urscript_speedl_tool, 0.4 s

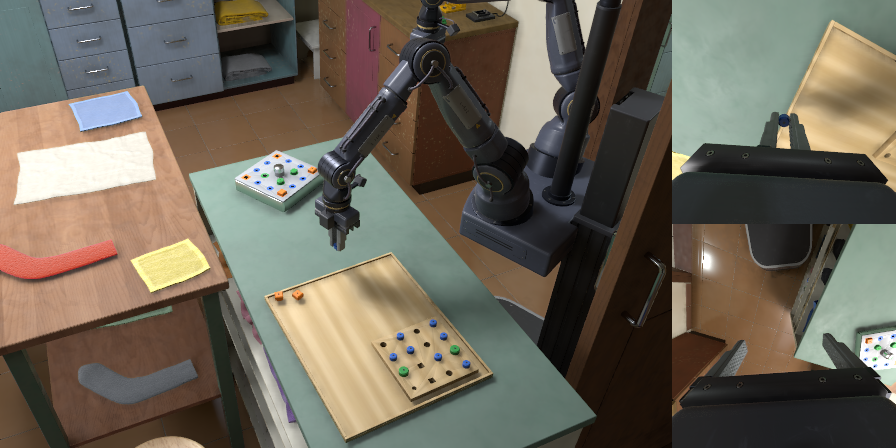R 254 849 1734, 0 100 0, -67 0 -74, 110. L -2 1066 1217, 0 100 0, 69 0 -72, 15. Base. Camera 1157, 0 64 77, 100 1 0

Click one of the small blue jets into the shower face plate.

speedl(in_tool([-0.001, 0.000, 0.000, 0.00, 0.00, 0.00]), a=5) # right
rq_move(0) # right
speedl(in_tool([0.089, -0.227, 0.001, 0.01, -0.01, -0.19]), a=5) # left
rq_move(255) # left
set_base([0.000, 0.000, 0.000])
